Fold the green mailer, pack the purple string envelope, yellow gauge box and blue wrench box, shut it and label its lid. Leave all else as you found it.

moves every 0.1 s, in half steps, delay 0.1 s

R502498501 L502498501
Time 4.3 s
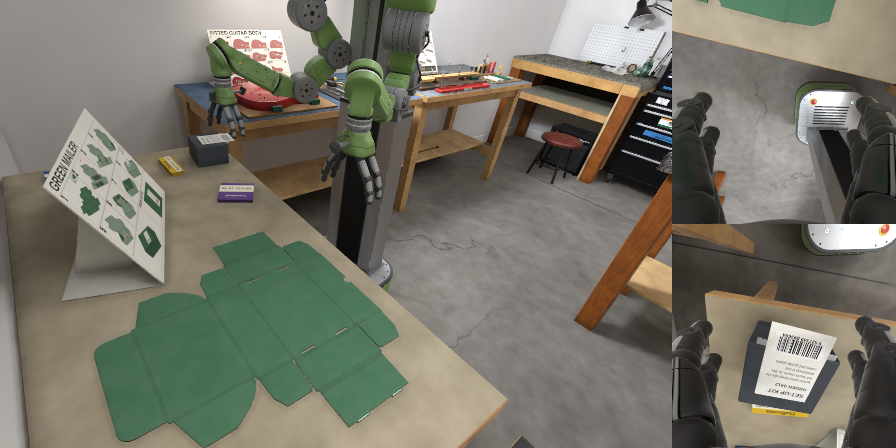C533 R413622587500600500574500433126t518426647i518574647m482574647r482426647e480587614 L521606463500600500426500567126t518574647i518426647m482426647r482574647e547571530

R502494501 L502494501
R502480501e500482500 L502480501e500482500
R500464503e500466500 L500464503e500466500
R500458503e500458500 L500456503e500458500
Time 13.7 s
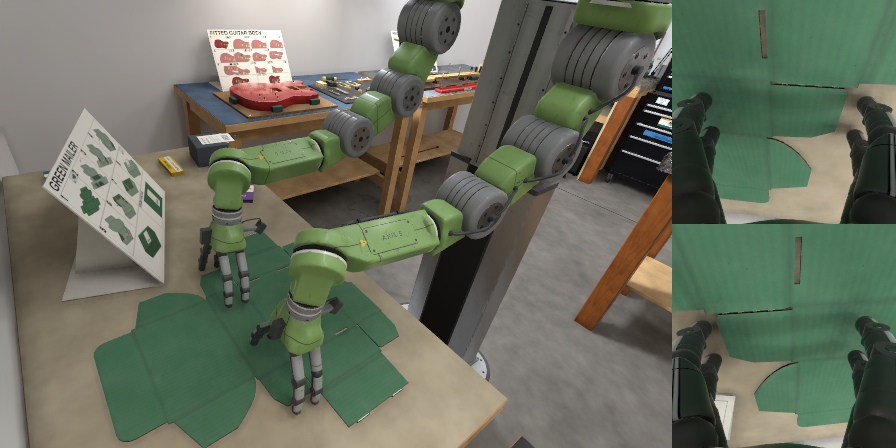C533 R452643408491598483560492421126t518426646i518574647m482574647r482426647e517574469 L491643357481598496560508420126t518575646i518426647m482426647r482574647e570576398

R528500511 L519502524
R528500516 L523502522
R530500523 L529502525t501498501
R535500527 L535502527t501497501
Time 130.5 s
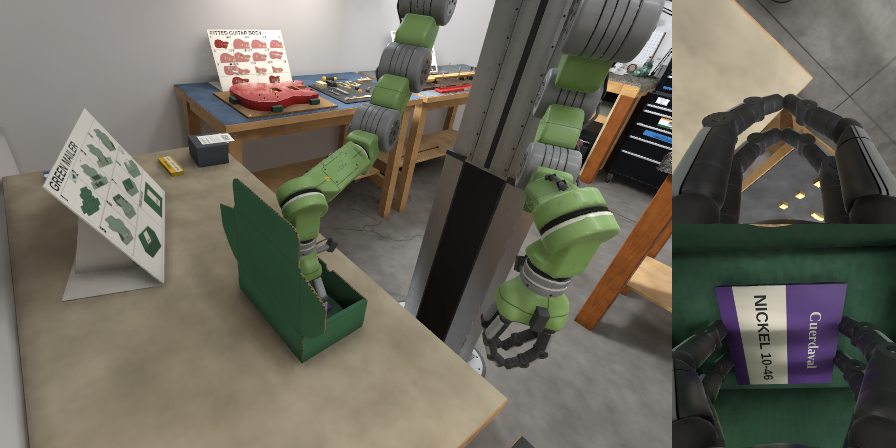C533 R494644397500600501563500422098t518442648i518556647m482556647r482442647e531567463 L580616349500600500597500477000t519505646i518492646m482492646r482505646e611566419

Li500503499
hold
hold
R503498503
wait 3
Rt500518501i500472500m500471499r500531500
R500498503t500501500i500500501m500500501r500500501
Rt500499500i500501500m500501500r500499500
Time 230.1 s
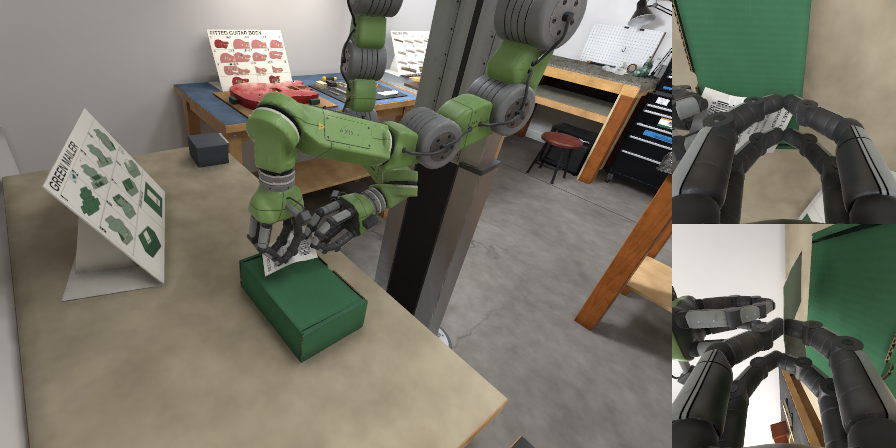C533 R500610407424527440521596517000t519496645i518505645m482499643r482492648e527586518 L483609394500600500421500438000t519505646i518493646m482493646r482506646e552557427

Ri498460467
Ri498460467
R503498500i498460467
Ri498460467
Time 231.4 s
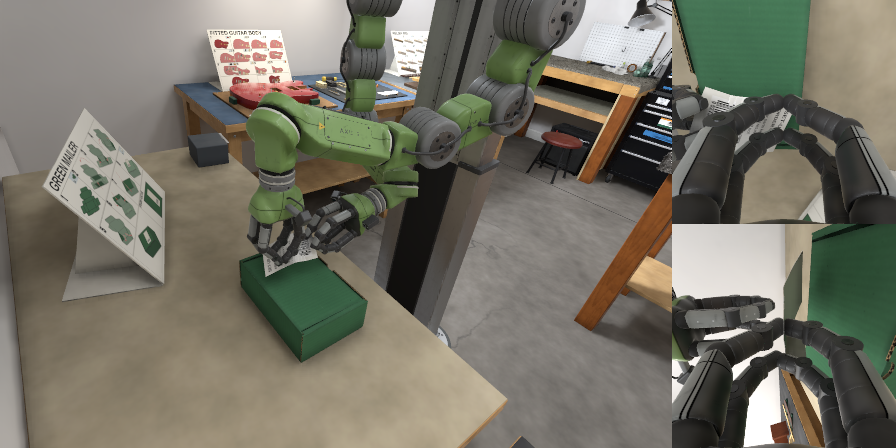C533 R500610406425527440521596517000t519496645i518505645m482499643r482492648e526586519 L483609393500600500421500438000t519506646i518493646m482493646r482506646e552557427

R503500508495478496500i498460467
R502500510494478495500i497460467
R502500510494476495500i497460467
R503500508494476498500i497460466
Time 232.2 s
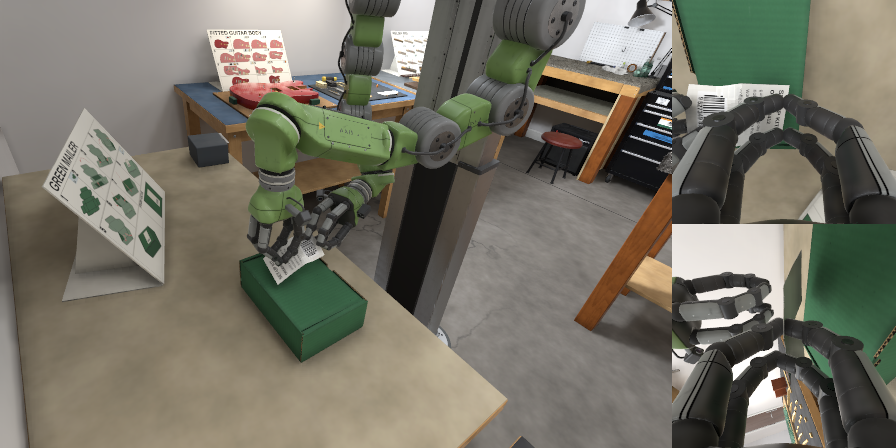C533 R502610408450526418522596517000t519496645i518505645m482499643r482492648e524584537 L483609393500600500421500438000t519506646i518493646m482493646r482506646e552557427

R503498505494482498500i497460466
Ri497460466
Ri497460466
Ri497460466
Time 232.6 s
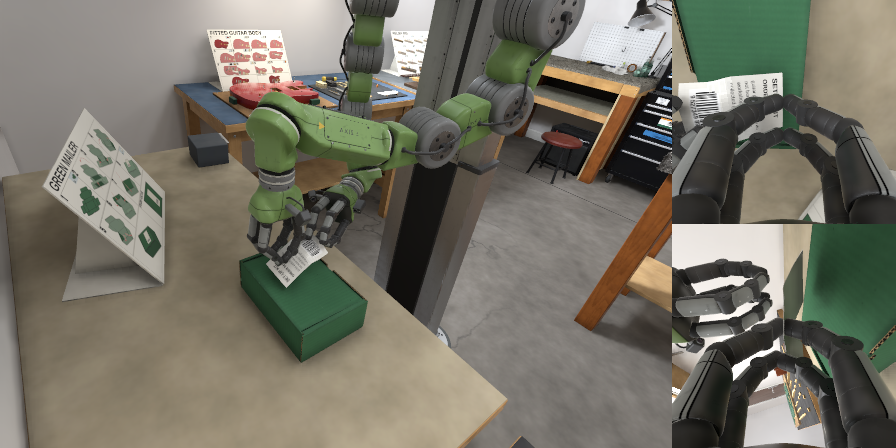C533 R502610409459524412522596517000t519496645i518505645m482499643r482492648e525583540 L483609394500600500421500438000t519506646i518493646m482493646r482506646e552557427

R502500501i497460466
R500512500i497460466
R498530499i497460466
R498536499i497460466
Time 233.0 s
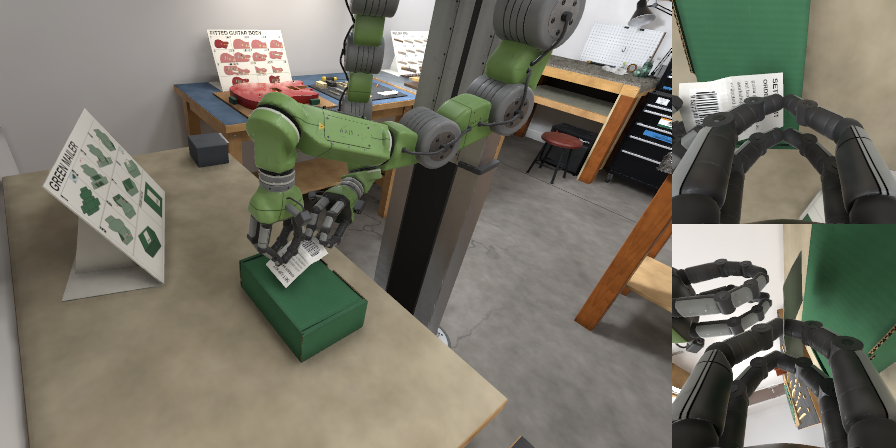C533 R502611409459524412522596517000t519496645i518505645m482499643r482492648e525583540 L483609393500600500421500438000t519506646i518493646m482493646r482506646e552557427

R502530501i497460466
R503522503505500494500i497460466 L506524505
R503516503513500485500i497460466 L514560515
R502512504518500479500i497460466 L515570516
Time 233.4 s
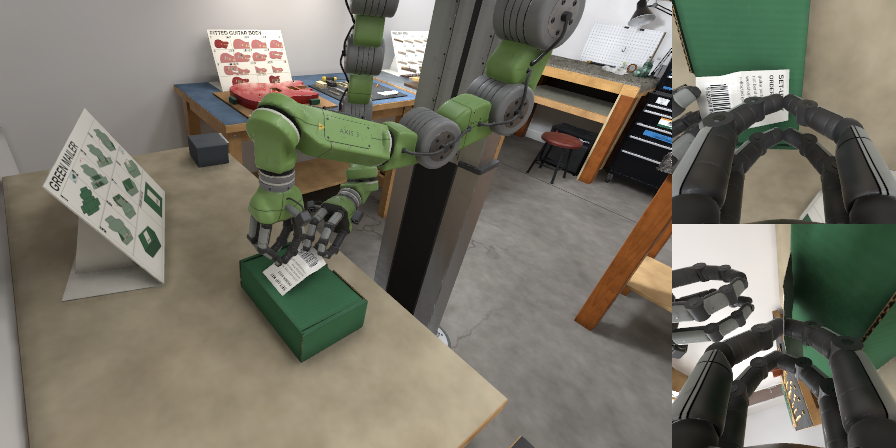C533 R502618409459528413525595519000t519496645i518505645m482499643r482492648e526584539 L484613394500600500421500438000t519506646i518493646m482493646r482506646e553560428

R505510504520500477500i497460466 L509550508
R505508504520500477500i497460466 L503530503
R504504501518500476500i497460466 L502524501
R504504501514500480500i497460466 L502522501
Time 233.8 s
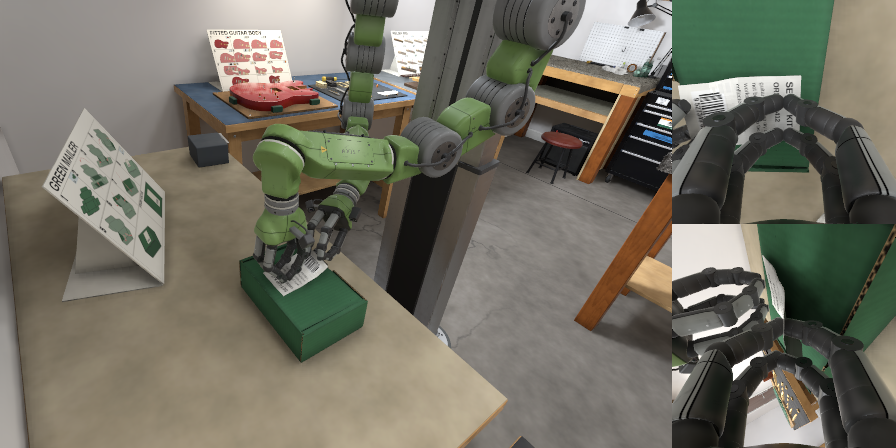C533 R502621409464543417538588530000t519496645i518505645m482499643r482492648e527583538 L485622396500600500421500438000t519506646i518493646m482493646r482506646e554563429

R504502501508498491500i497460466 L503520500t500497499
Ri497460466 L502516501
Ri497459466 L503520503m500504499r500498499
Ri497459466 L503522503t500491495i500514493m500513494r500489494
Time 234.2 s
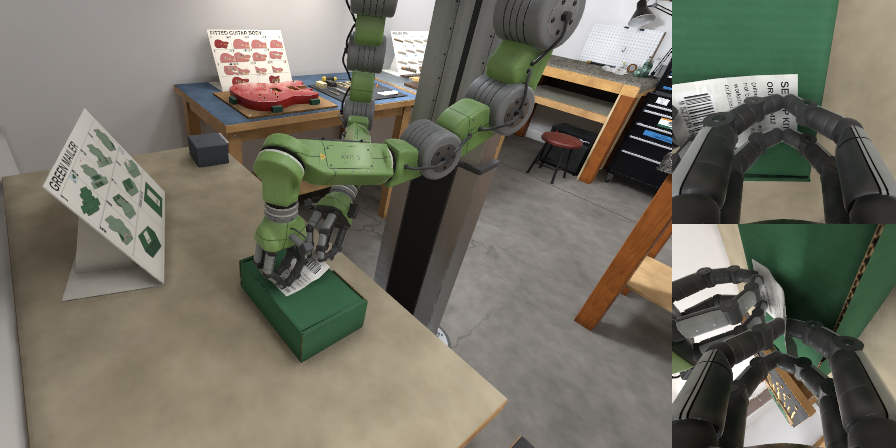C533 R503621410469551420545582535000t519496645i518505645m482499643r482492648e527583536 L485625395500600500421499439000t519505646i518492646m482493646r482505645e554564429

Ri497459466 Lt500479488i500530481m500530482r500473482
Ri497459466 Lt500469478i500543466m500542466r500460467
Ri497459466 Lm500541468r500461468
Ri497459466
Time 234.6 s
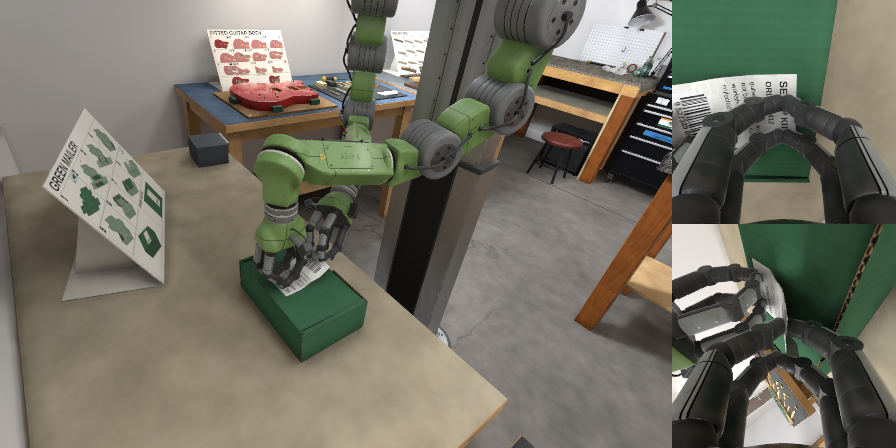C533 R503621410469551420545582535000t519496645i518505645m482499643r482492648e527583536 L484626395499600499421499439000t519503644i518494645m482495644r482504644e554564429

Ri497459466 Lt499471480r500461469
R500498500t500520488i498468478m500473481r500537475
R500496500t500506497i499490495m500491496r500512495 Lt500470480i500543468m500541469
R500492500t500499500i500501500m500501500r500499500
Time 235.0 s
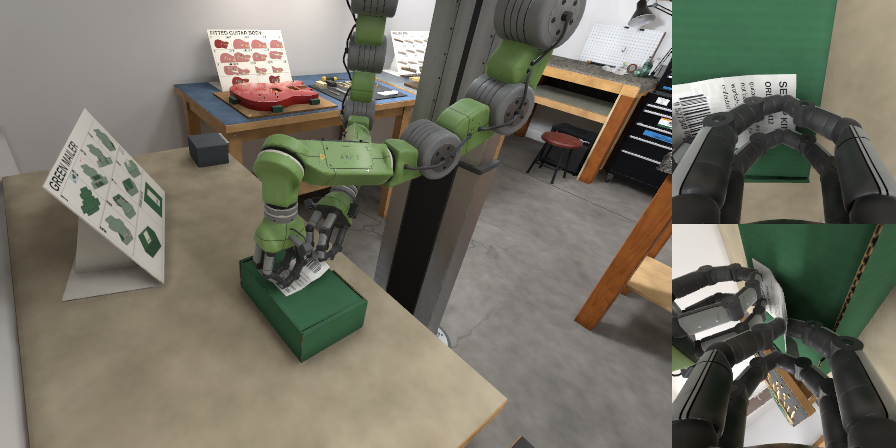C533 R503621410469551420545582535000t520495645i518506645m482498643r482490649e527583536 L484626395499600499421499439000t519502644i518493645m482495644r482504644e554564429

R500490500t500499500i500501500
R502490501t500499500i500501500m500503500r500500499 Li500543467m500541468
R502492501t500498500i500501500m500503501r500500499
Rt500493500i500506499m500509501r500495498
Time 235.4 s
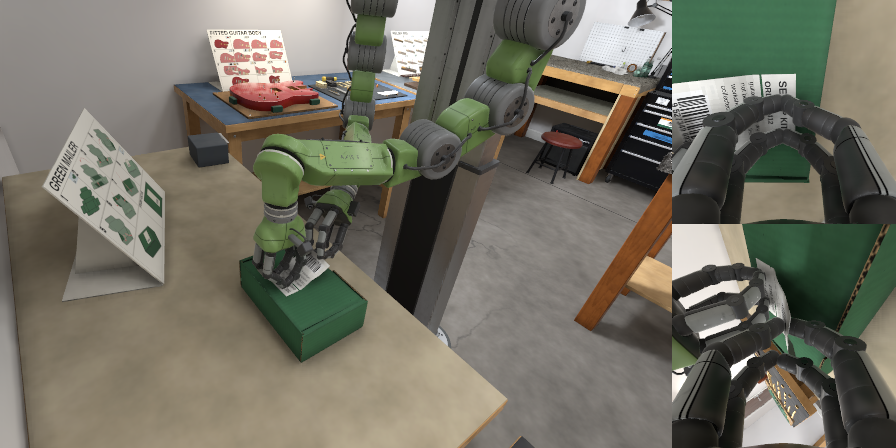C533 R503620410469552420545582535000t520494645i518509646m482500643r482488649e527583536 L484626395499600499421499439000t519502645i518493645m482495644r482504644e554564429

Rt499490500i500511499m500514502r500492498
R501496498t499491501i500512499m500514503r500494499
Ri500509499r500497499
Ri500506499m500506502
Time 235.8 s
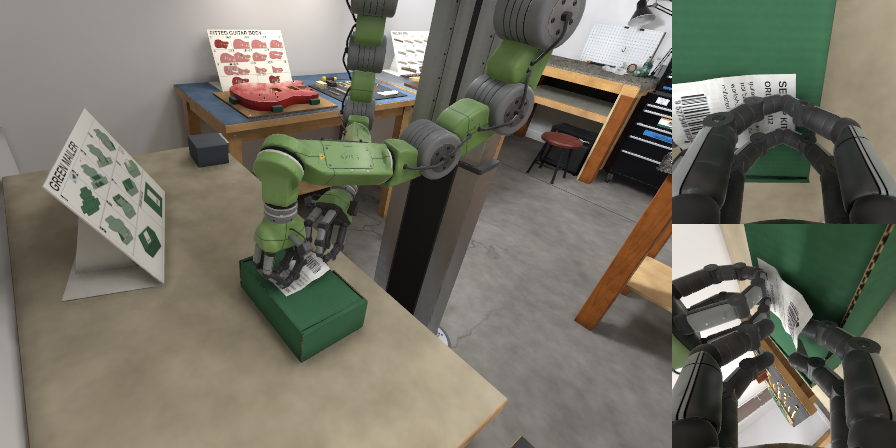C533 R503619409469551420545582535021t519484646i518521647m482513645r482482647e527583536 L484626395500600499421499439000t519502645i518493645m482495644r482504644e554564429

Rm500505501
Ri500501499m500505501
R503500503m500505501
R508500507i500499500
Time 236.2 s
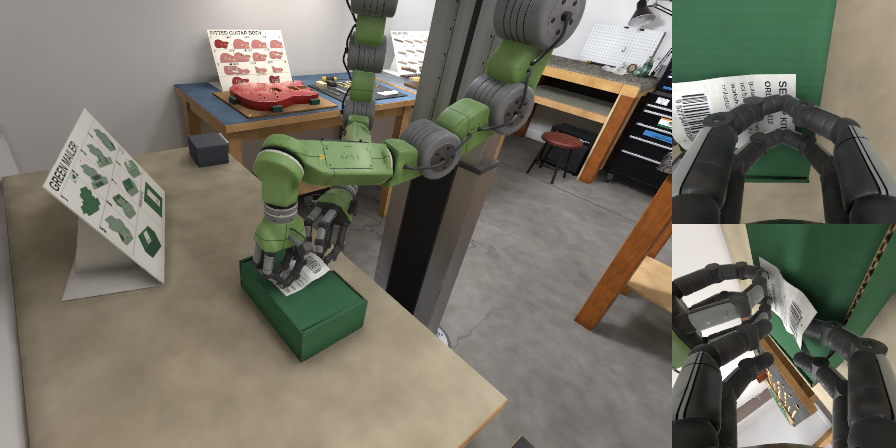C533 R503619410469551420545582535024t519483646i518523646m482518646r482482647e527583536 L484626395500600499421499439000t519502644i518493645m482495644r482504644e554564429

R511500509m500503501
R512500510i500499500m500501501
R514498512i500499499m500499500 L506518502503500500500
R515498513i500498499m500498499
